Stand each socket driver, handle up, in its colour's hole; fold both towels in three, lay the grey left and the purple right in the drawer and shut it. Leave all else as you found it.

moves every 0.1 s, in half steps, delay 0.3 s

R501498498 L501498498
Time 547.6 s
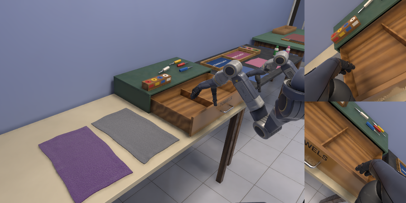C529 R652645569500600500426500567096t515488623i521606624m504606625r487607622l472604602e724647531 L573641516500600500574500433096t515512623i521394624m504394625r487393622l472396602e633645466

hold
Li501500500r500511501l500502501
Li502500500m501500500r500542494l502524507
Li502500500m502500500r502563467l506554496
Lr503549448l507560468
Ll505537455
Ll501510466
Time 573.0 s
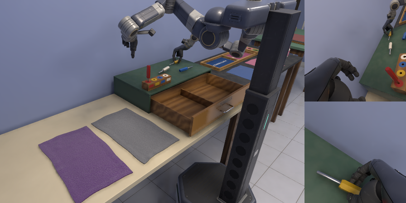C529 R554648683490599490428500569018t515529625i524561626m506562625r490540562l479539556e649609639 L478591546499595531503531405046t515483624i524423625m506423625r490460566l479461560e521530560

R500448494502498499500r500501497l500500498
R497426482506494500500
R488416468512490501500r500501498l500501498
R483426450520484503500
R478444436526478503500
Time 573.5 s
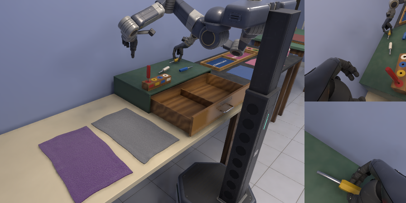C529 R553639682490599492426498568018t515528625i524561626m506562625r490540558l479539553e650605642 L478591546499595531503531405046t515483624i524422625m506423625r490460566l479461560e521530560

R476458431530476504500r500501499l500501499e502500501
R476466431530476504500e499498502
R477468433528478504500
R476468431528478504500r499501499
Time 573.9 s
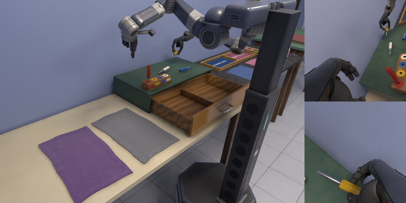C529 R548625670488599509418485554018t515528625i524561626m506562625r490541557l478541552e650604642 L478591546499595531503531405046t515483624i524422625m506423625r490460566l479461560e521530560

R476470431528476504500
R478470431530476504500
R477472433530476504500
R478474431528476504500e479492507
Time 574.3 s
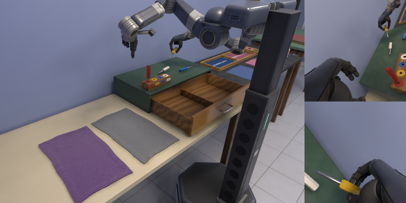C529 R543619658483595526411474537018t515528625i524561626m506562625r490542556l478541551e649605642 L478591546499595531503531405046t515483624i524422625m506423625r490460566l479461560e521530560

R477476433528478504500e477490508
R477478433528478504500
R477482433528476504500
R479484434530476504500
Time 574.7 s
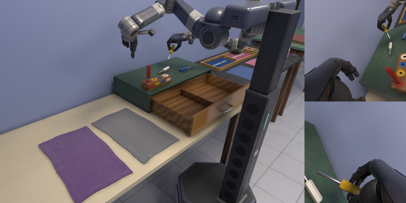C529 R537612642473585544407464511018t515528625i524561626m506562625r489542556l478541551e644604643 L478591546499595531503531405046t515483624i524422625m506423625r490460566l479461560e521530560

R479486434530476504500
R479490434528476506500e470492502
R479492434528476506500
R478494436530476504500
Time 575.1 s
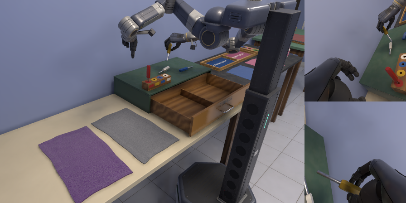C529 R532609630463575555408462489018t515528625i524561626m506562625r489542556l478541551e638604643 L478591546499595531503531405046t515483624i524422625m506423625r490460566l479461560e521530560

R478496436530476504500
R478498436528478504500
R478500436528478504500e463488498
R478502436529476506500e463486498
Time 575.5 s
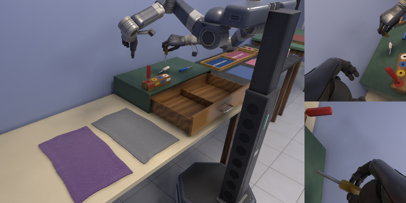C529 R526607616450560562414465464018t515528625i524561626m506562625r489542556l478541551e631602643 L478591546499595531503531405046t515483624i524422625m506423625r490460566l479461560e521530560

R478506436530476504500
R480506438528476504500
R480504438528476504500
R480506438530476504500
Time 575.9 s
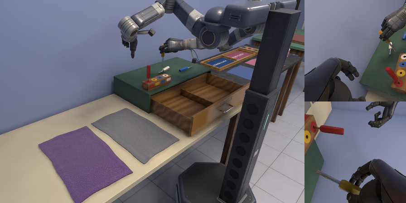C529 R519607600435542564424474440018t515528625i524561626m506562625r489542556l478541551e623600642 L478591546499595531503531405046t515483624i524422625m506423625r490460566l479461560e521530560

R480506438529476506500e457480492
R480508438528476506500
R481514443526478503500
R482522451524482503500
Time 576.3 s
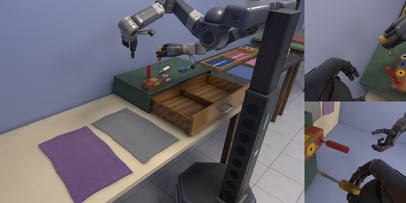C529 R514608588425528560435485425018t515528625i524561626m506562625r489542556l478541551e614597640 L478591546499595531503531405046t515483624i524422625m506423625r490460566l479461560e521530560

R490530468514488502500
R498532485506494502500
R504520495
hold
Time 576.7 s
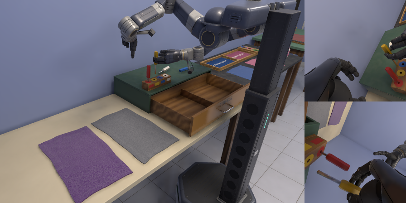C529 R509611576416515552447499415018t515528625i524561626m506562625r489542556l478541551e607596637 L478591546499595531503531405046t515483624i524422625m506423625r490460566l479461560e521530560

hold
R502498501
hold
hold
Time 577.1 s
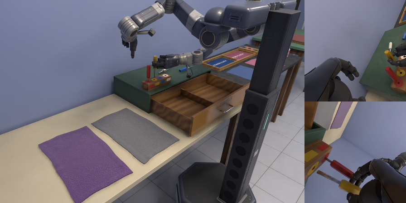C529 R509615575415514551449500414018t515528625i524561626m506562625r489542556l478541551e608598636 L478591546499595531503531405046t515483624i524422625m506423625r490460566l479461560e521530560

R504498501
hold
R504498501
hold
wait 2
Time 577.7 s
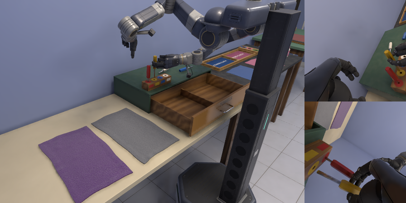C529 R509615575415514551449500414018t515528625i524561626m506562625r489542556l478541551e608598636 L478591546499595531503531405046t515483624i524422625m506423625r490460566l479461560e521530560

R502502499498500499500
R502506499494500500500
R504508499
R504508501
R502510501
R502510501
R504508499
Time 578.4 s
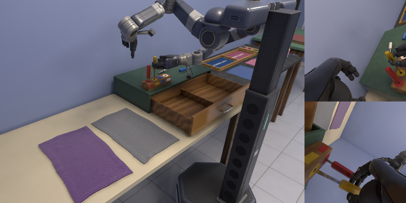C529 R509617575415515550449497414018t515528625i524561626m506562625r489542556l478541551e609599636 L478591546499595531503531405046t515483624i524422625m506423625r490460566l479461560e521530560

R504508501
R502508501
R502510501e501500498
R504510499e501500498
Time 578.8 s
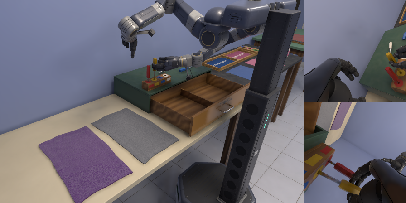C529 R509619575415516550449497414018t515528625i524561626m506562625r489542556l478541551e610601635 L478591546499595531503531405046t515483624i524422625m506423625r490460566l479461560e521530560

R504510499
R502510499
R502510501
R502510501
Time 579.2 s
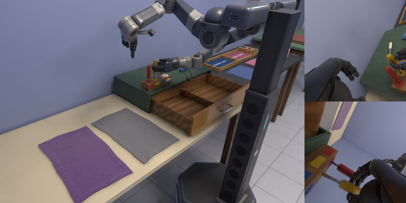C529 R509622575415515550449497414018t515528625i524561626m506562625r489542556l478541551e611601634 L478591546499595531503531405046t515483624i524422625m506423625r490460566l479461560e521530560

R504508501
R504508499
R502510499
R502510499
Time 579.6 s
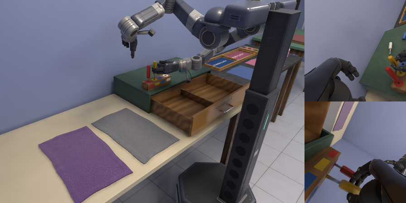C529 R509624575415515550449497414018t515528625i524561626m506562625r489542556l478541551e611603634 L478591546499595531503531405046t515483624i524422625m506423625r490460566l479461560e521530560

R504510501
R504510501
R502508499
R502504499
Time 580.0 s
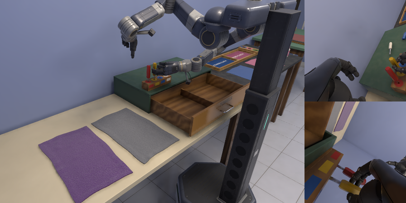C529 R509626575415515550449497414018t515528625i524561626m506562625r489542556l478541551e612604633 L478591546499595531503531405046t515483624i524423625m506423625r490460566l479461560e521530560

R502498501
hold
hold
hold
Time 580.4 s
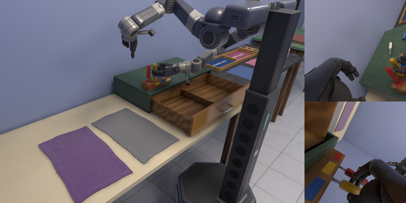C529 R509627575415515550449497414018t515528625i523561626m506562625r489542556l478541551e612605633 L478591546499595531503531405046t515483624i524422625m506423625r490460566l479461560e521530560

hold
hold
Rt501510498i499493498m500496499
Rt500503499i500498499m500499499
Rt500499500i500501500m500501500
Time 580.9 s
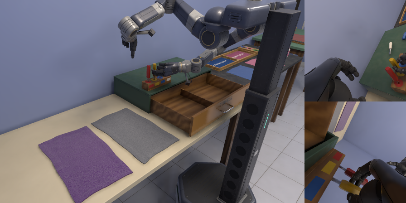C529 R509627575415515550449497414018t515528625i523561626m506562625r489542556l478541551e612604633 L478591546499595531503531405046t515483624i524422625m506423625r490460566l479461560e521530560

Rt500498500i500502500m500502500
R504498499t500497500i500504500m500504500
Rt500496500i500505500m500505500r500500501
Rt500489500i500514500m500512500r501498503l501498503
Rt500492500m500511500r500498506l501498505
Ri500508499r500499504
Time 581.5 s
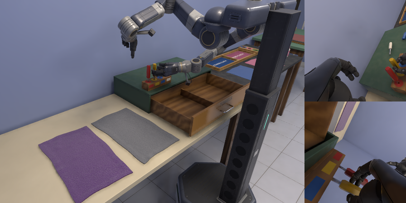C529 R509627575415516550449497414025t515525625i524564626m506565625r489542556l478541551e612604633 L478591546499595531503531405046t515483624i524422625m506423625r490460566l479461560e521530560

Rr500500503
Rr500500502l500500502
Rr500500502
Rr500500502l500500502
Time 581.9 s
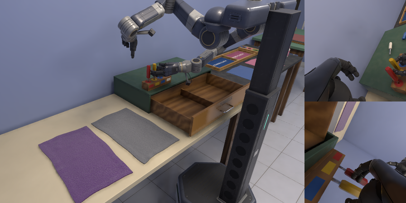C529 R509627575415516550449497414045t514517625i524577626m506577625r490540561l479539556e612604633 L478591546499595531503531405046t515483624i524422625m506423625r490460566l479461560e521530560

Rr500500502
R507496498r500500502l500500502
R522486489r500500502
R538478484496502501500l501500501
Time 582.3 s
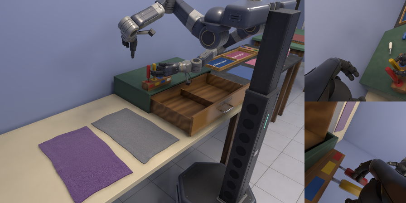C529 R509627575415516550449497414046t514516625i524577625m506577625r490540564l478539558e612604633 L478591546499595531503531405046t515483624i524423625m506423625r490460566l479461560e521530560

R550478491490512499500
R555486505482520497500
R550494516478524498500
R543498524475528499500
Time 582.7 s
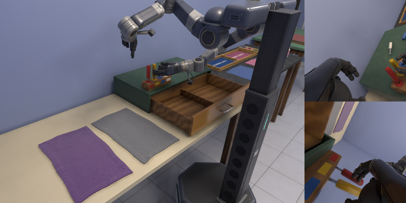C529 R515624573416517551447495415046t514516625i524577625m506577625r490540566l479539560e615606633 L478591546499595531503531405046t515483624i524422625m506423625r490460566l479461560e521530560

R542500526476530497500e533530480
R542502526476528497500e530526481
R541502526474528497500e533528480
R542502526474528497500e534528476
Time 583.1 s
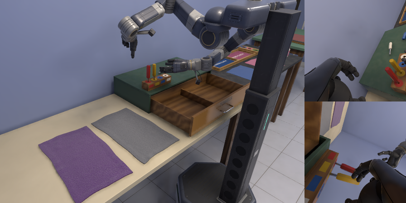C529 R525624577427528562432483429046t514516625i524577625m506577625r490540566l479539560e623614629 L478591546499595531503531405046t515483624i524422625m506423625r490460566l479461560e521530560

R542502528476530497500e532524476
R539502530476530497500
R536502533474528497500
R534502534474528497500
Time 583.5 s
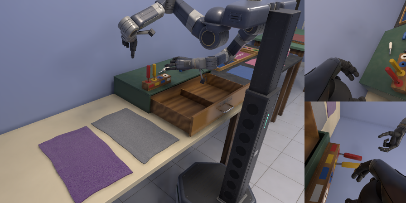C529 R535625583442543569419473449046t514516625i524577625m506577625r490540566l479539560e631619624 L478591546499595531503531405046t515483624i524422625m506423625r490460566l479461560e521530560

R533502538476528497500
R532502540476528497500
R530502542476528497500
R527502545476528497500
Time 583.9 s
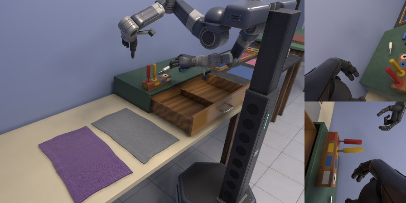C529 R543626591458558570409467474046t514516625i524577625m506577625r490540566l479539560e637623620 L478591546499595531503531405046t515483624i524422625m506423625r490460566l479461560e521530560

R524502546474528497500
R523502550474528497500
R521502552476528497500
R520500553476528497500
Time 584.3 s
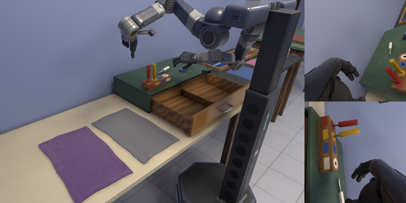C529 R549627601474572565406466500046t514516625i524577625m506577625r490540566l479539560e643625616 L478591546499595531503531405046t515483624i524422625m506423625r490460566l479461560e521530560

R518502555476528497500
R517502559476528497500
R514502560474528497500
R514504562474528497500
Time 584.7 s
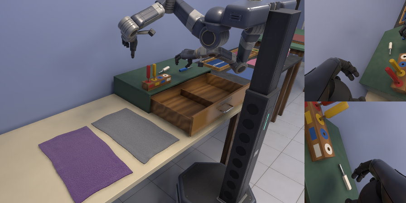C529 R554628612489584553408471526046t514516625i524577625m506577625r490540566l479539560e645628611 L478591546499595531503531405046t515483624i524422625m506423625r490460566l479461560e521530560

R512504561476528497500
R512502561476528497500
R513502564476528497500e484484535
R514506562476528497500e489484532
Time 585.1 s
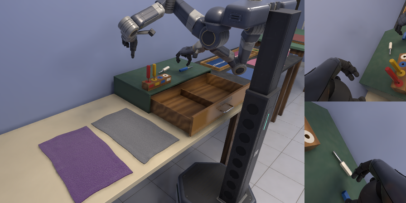C529 R557630625501593536416481550046t514516625i524577625m506577625r490540566l479539560e643627612 L478591546499595531503531405046t515483624i524423625m506423625r490460566l479461560e521530560

R515518558478526498500e495492517
R512530547482520499500e503498505
R508536529490512499500
R505534512496506501500
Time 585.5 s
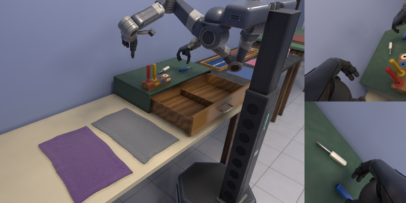C529 R560631638509598517428494569046t514516625i524577625m506577625r490540566l479539560e640625617 L478591546499595531503531405046t515483624i524422625m506423625r490460566l479461560e521530560

R502520501
hold
hold
R502502499t501502500m500499500
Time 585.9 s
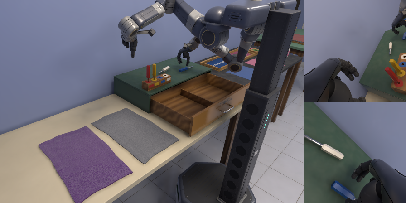C529 R561639643510599508434500575046t514516625i524577625m506577625r490540566l479539560e642626615 L478591546499595531503531405046t515483624i524423625m506423625r490460566l479461560e521530560

R502520501t501506500i500495500m500495500
R502536501501500498500
R502540499t500506499i500495500m500495500
R502536499t500505499i500496500m500495500
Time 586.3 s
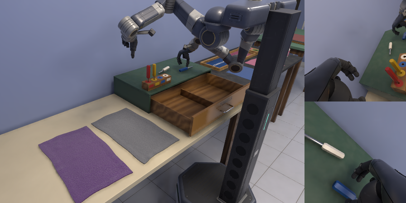C529 R561641643510599509434500575043t515518625i524576625m506576625r490540566l479539560e643626614 L478591546499595531503531405046t515483624i524423625m506423625r490460566l479461560e521530560

R502520499t500505500i500496500m500495500
Ri500496500m500495500
Rt500503500i500496500m500495500
Rt500504500i500496500m500495500
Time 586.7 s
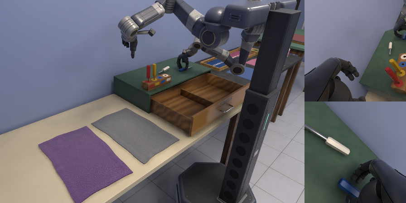C529 R561648643511599509434501575030t515524624i524570625m506570625r490540566l479539560e644628609 L478591546499595531503531405046t515483624i524422625m506423625r490460566l479461560e521530560

R502500499t499505500i500496500m500495500
Rt499502500i500495500m500495500
Rt500499499i500495500m500500499
Rt500505499i500499500m500498499
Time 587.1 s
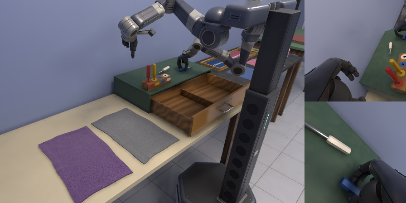C529 R561648643511599509434500575021t515528625i524565625m506564626r490540566l479539560e644628609 L478591546499595531503531405046t515483624i524423625m506423625r490460566l479461560e521530560

Rt501512497i499499499m500496498r500500498l500500498
Rt501516496i499497498m500494498r500500497
Ri499495498m500493497r500500497l501500497
Ri499494498r500500497
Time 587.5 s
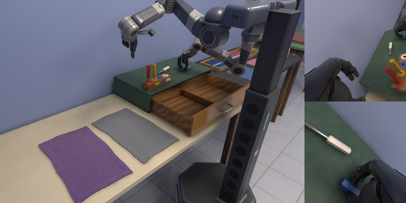C529 R561648643511599509434500575020t515528625i524563626m506563625r490540566l479539560e644628609 L478591546499595531503531405046t515483624i524422625m506423625r490460566l479461560e521530560

R502494501r500500497l501500497
R502476501r500500497
R501452496499500502500
R499432487496500507500r500501497l500500498
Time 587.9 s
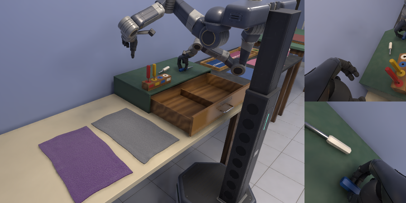C529 R561648643511599509434500575018t515530624i523563625m506563625r490540562l479539556e644628609 L478591546499595531503531405046t515483624i524423625m506423625r490460566l479461560e521530560

R497424474490500512500e479484538
R495436457484498518500e485490523
R493452444479498523500r500501498l500501499e495502496
R491468437476500527500
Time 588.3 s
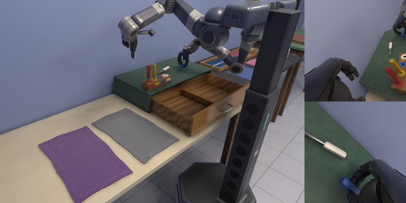C529 R560637641507600507434500575018t515530624i523563625m506563625r490541559l479539554e641626616 L478591546499595531503531405046t515483624i524422625m506423625r490460566l479461560e521530560

R491478435474500526500
R491482437474498526500r499501499l500501499
R490482439476498527500
R489482443476500527500
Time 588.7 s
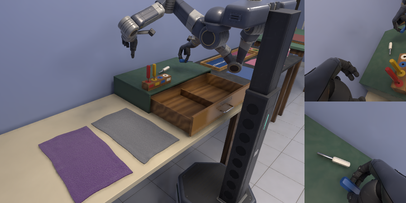C529 R557627627487598488434500575018t515530624i523563625m506563625r490542557l479540552e641628611 L478591546499595531503531405046t515483624i524423625m506423625r490460566l479461560e521530560

R485482444476498527500
R482482447476498527500
R479482450476500527500
R473484455476500527500
